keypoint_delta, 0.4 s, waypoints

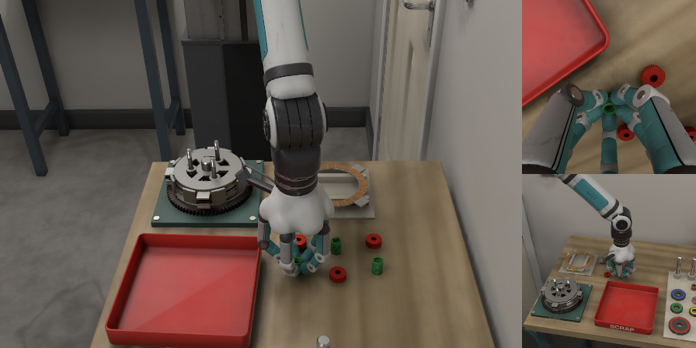R 24 685 699, 0 100 0, 100 0 -5, 15, tips 0 -16 146, 16 -5 146, 10 13 147, -8 12 147, -14 -4 146. Base. Camera 1562, -3 59 80, 100 5 0

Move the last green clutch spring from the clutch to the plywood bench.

R500500500495500500506500500t500497499i503499499m502502499r497503499l497499499
